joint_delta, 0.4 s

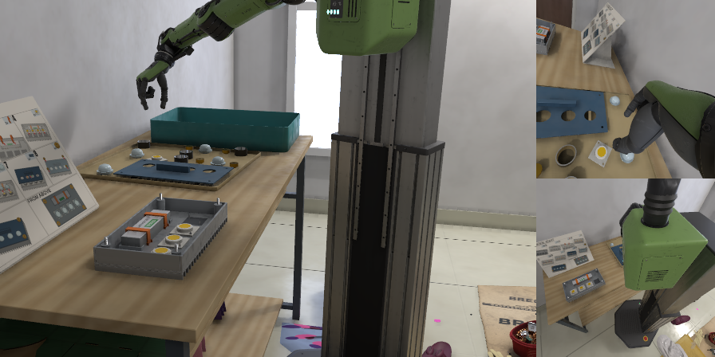R joints -50 68 7 85 80, 26 -720 181, 6 15 -99, 99 -15 4, 28, tips 15 17 125, 15 76 125, 6 43 74, -10 40 66. Torso joints 800. Base. Camera 1166 619 461, -76 -59 -28, -62 79 2

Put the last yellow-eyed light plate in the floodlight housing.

R501503491510503499t500500500i500500500m500500500r500500500 T452 B500500500
